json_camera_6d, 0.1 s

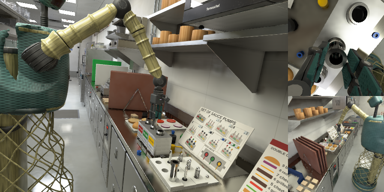R 74 132 1212, -11 98 19, -80 3 -60, 38. Base. Camera 544, 11 -98 -19
{"arm": {"position": [0.074, 0.132, 1.212], "rotation": [0.594, 0.214, -0.776, -0.798, 0.028, -0.603], "gripper": 0.038}, "base": [0.000, 0.000, 0.000]}

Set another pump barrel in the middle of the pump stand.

{"arm": {"position": [0.070, 0.160, 1.218], "rotation": [0.593, 0.213, -0.776, -0.798, 0.030, -0.602], "gripper": 0.028}, "base": [0.000, 0.000, 0.000]}
